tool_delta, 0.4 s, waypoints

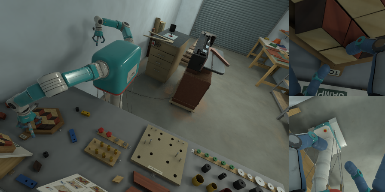R -353 653 1459, -1 100 0, 100 1 3, 40, tips 0 -27 112, 97 0 108, 0 27 111, -96 0 108. L -549 854 528, 0 100 -1, 80 1 59, 37, tips 0 26 111, 95 0 109, 0 -24 111, -98 0 107. Base. Camera 893, 13 66 74, 98 -19 0

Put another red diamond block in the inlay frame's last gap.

R500500500t500500500i500500500m500500500r500500500 L538472445500500484503t500501500i500500500m500498500r502500502 B500500500
